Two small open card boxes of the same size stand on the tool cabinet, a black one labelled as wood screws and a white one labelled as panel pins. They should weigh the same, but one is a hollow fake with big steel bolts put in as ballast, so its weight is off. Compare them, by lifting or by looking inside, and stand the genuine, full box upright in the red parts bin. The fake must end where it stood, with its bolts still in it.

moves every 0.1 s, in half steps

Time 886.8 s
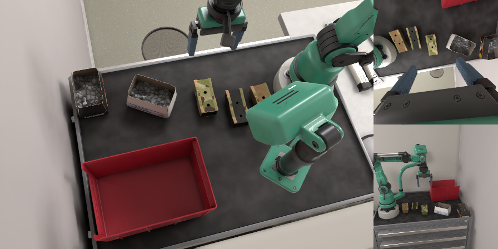C568 R523645347497600495403496475076

hold
R494506499504498500500
R486516499510496503500
R482520500517492506500
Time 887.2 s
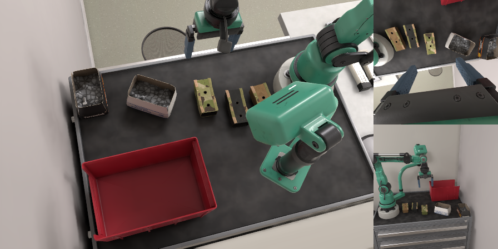C568 R521647347496600500404496473076

R480520500523486507500
R480520500525482509500
R480520502527480509500
R480520502527480511500
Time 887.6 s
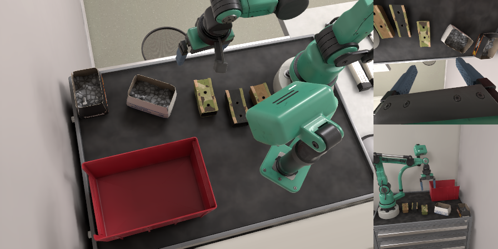C568 R517651347489598516408496461076

R480520500527480513500
R480520500527480513500
R480520500525480513500
R480518500523480514500
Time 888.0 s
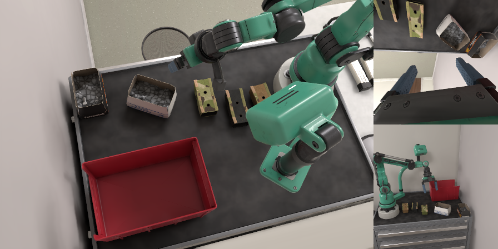C568 R512656347474590534416497445076

R480518500524480517500
R478518500524478517500
R478518498522478516500
R478520498520480518500
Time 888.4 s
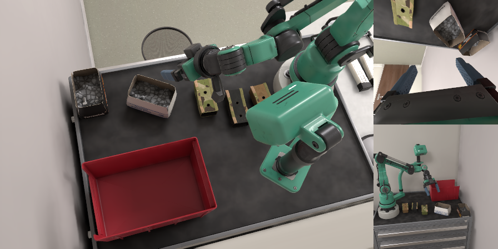C568 R507660347457579544427498432076

R478522498518478518500
R477524493513474513500
R475530491507468507500
R473536491504466500500
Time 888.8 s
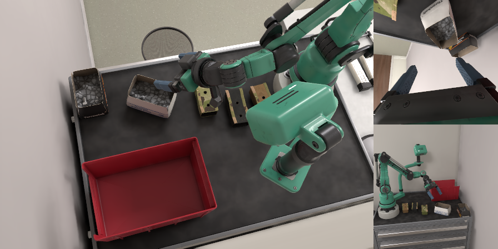C568 R502666346441571539444499417076

R473538489502466498500
R475536489500466500500
R475536489500468500500
R477534491500474500500
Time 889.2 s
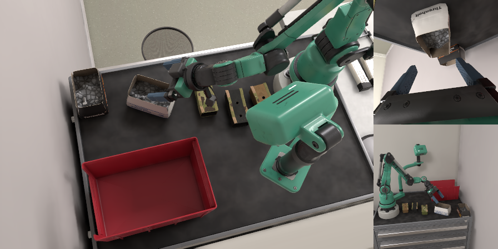C568 R496675343433570524466500406076

R481532494500482500500
R486524497500490498500
hold
hold
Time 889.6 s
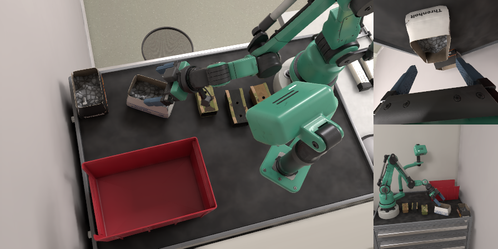C568 R493679343432571520472500404076

R500502500
R496516502
R490530503
R488536503
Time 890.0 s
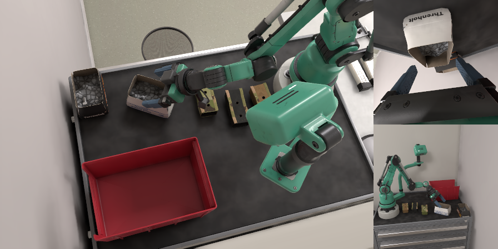C568 R492682343432571520472500404076

R490534503
R492530503
R494524503
R496514502
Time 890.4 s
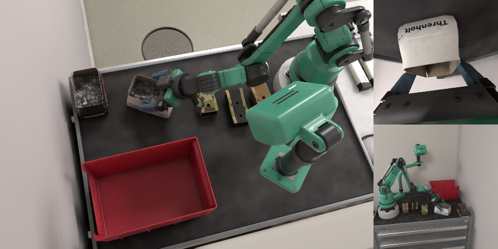C568 R490689344432571520472500404076

hold
hold
R500500500500500500492
hold
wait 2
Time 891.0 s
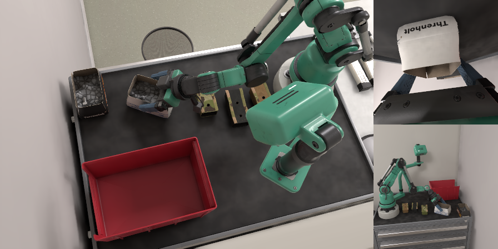C568 R490689344432571520472500404068

hold
R500500500500500500492
hold
hold
hold
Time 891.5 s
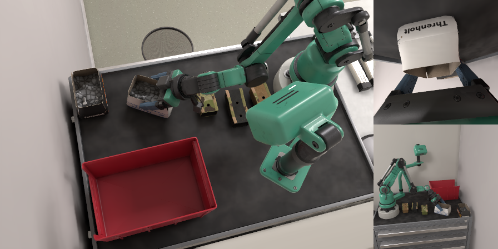C568 R490689344432571520472500404066

R500500500500500500492
hold
hold
R500486500
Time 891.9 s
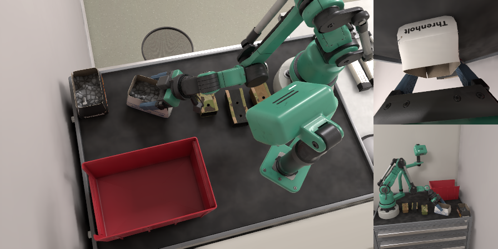C568 R490689344432571520472500404066

R500472500
R500460500
R502452500
R502460500
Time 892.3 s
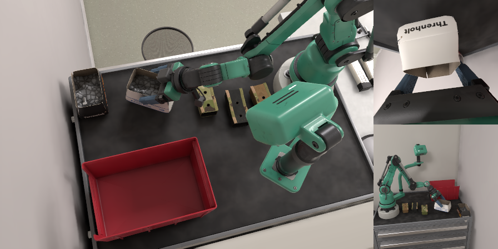C568 R490681344433571520472500404066

R500472500
R500484500
hold
hold
hold
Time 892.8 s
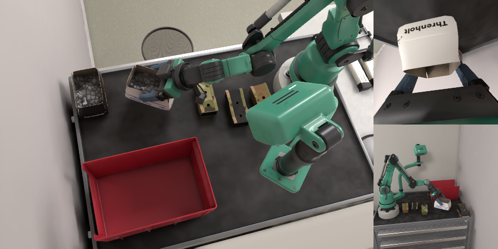C568 R490678344432571520472500404066

R500476498500498502500
R499454494500494502500
R498432484500484500500
R497418472500476500500
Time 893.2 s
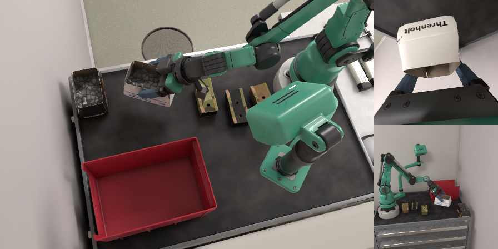C568 R490669342431571515478500402066

R495418453500470500500
R493426435500464500500
R491440417500462502500
R492458405502464502500
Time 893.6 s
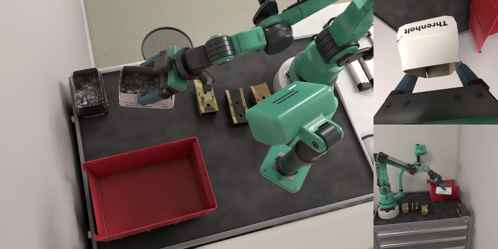C568 R489653328430571497503500400066

R491476398500464502500
R491488396500462500500
R491494396500462500500
R491500392500462500500
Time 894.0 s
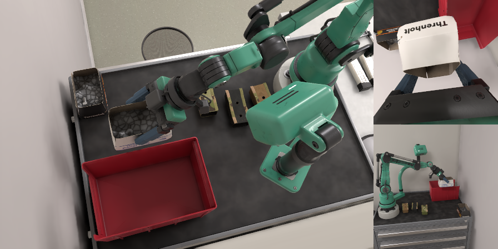C568 R487650309432571481528500404066

R493504395500464500500
R493512399500466500500
R493530413500476500500
R496548429500484500500
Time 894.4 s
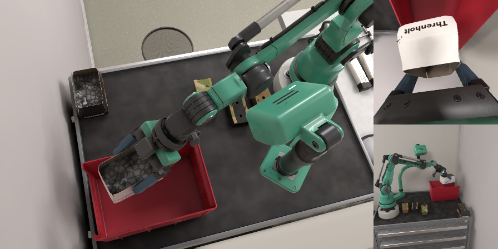C568 R485653284440571463553500415066

R498570460
R498590482
R500598496
R502596500500500500500
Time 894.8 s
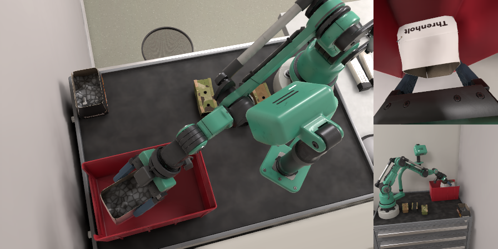C568 R484672278441571461555500417066

R502580502
R502562502
R502542502
R500524500
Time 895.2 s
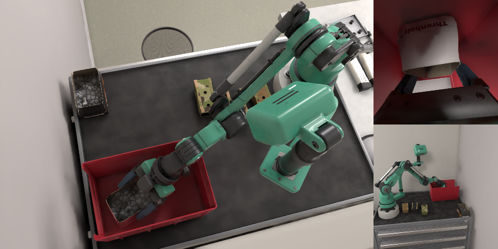C568 R484687278441571461555500417066

R500510500
hold
hold
R500498500
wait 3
R500500500500500500510
hold
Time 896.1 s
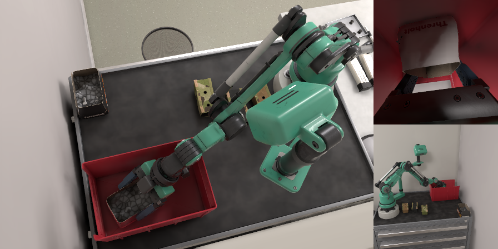C568 R484688278441571461555500417066

hold
hold
hold
R500486500
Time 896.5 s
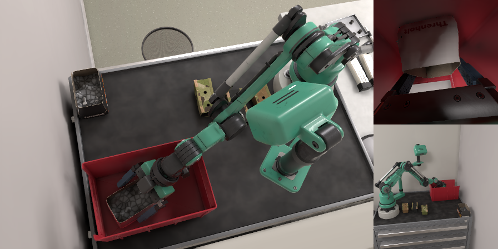C568 R484688278441571461555500417076

R500468500
R500444500
R500424500
R500412500
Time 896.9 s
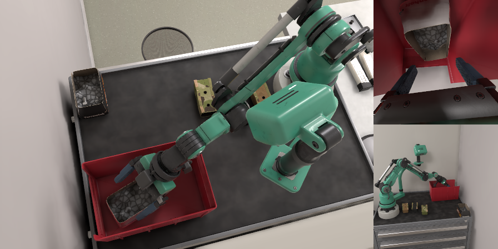C568 R484674278441571461555500417076

R500408500
R500426500
R500446500
R500470500
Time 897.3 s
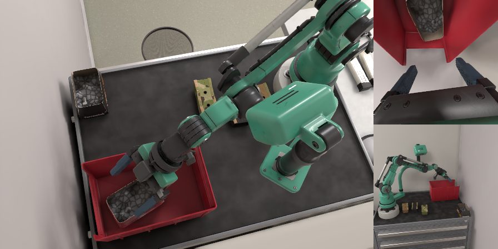C568 R484660278441571461555500417076

hold
hold
hold
hold
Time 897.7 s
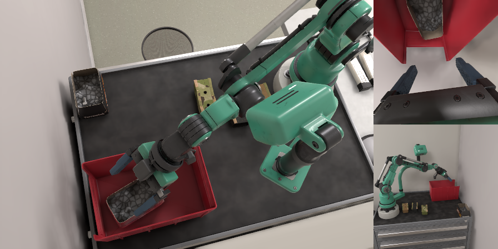C568 R484659278441571461555500417076

hold
hold
hold
hold
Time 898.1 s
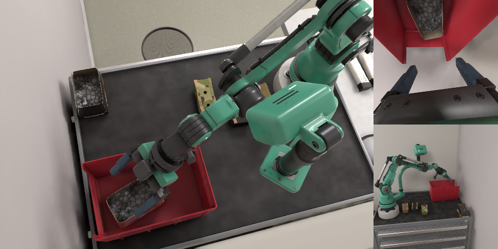C568 R484659278441571461555500417076

done
